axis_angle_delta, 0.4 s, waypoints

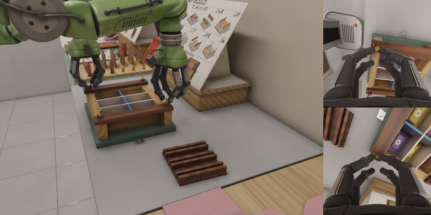R 623 -101 107, 0 0 -100, -49 87 0, 12, tips 19 -14 147, 18 14 147, -18 14 146, -18 -14 146. L 417 92 107, 0 0 -100, 99 13 0, 11, tips 18 14 146, 18 -13 146, -18 -14 147, -18 14 147. Base. Camera 352 -714 407, 33 83 -45, 93 -37 -1

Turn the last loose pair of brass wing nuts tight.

right position: -1.4 0.9 1.3; rotation: 0.00 0.00 1.00 56.2; thumb: 0.0 0.0 -0.1; index: 0.0 -0.1 0.0; middle: 0.0 0.0 0.0; ring: 0.0 -0.1 0.0
left position: 1.4 1.0 1.4; rotation: 0.00 0.00 1.00 56.4; gripper: 1.2; thumb: 0.0 0.0 0.1; index: 0.0 -0.1 0.0; middle: 0.0 0.0 0.0; ring: 0.0 0.0 0.0
base: 0.0 0.0 0.0
